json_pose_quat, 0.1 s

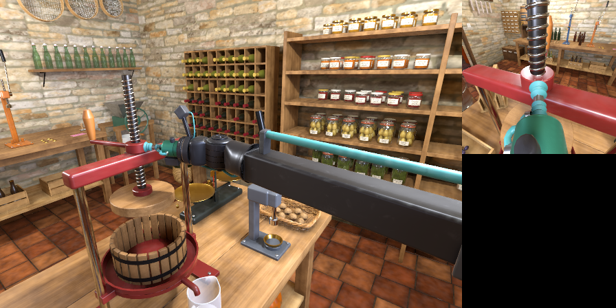R 1005 848 1219, 37 93 2, 90 -36 24, 0. Camera 355 717 1403, 94 -12 -32, -14 -99 -2
{"arm": {"position": [1.005, 0.848, 1.219], "rotation": [0.327, -0.525, -0.462, -0.636], "gripper": 0.000}}

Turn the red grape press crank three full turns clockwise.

{"arm": {"position": [1.000, 0.849, 1.219], "rotation": [0.287, -0.552, -0.429, -0.655]}}
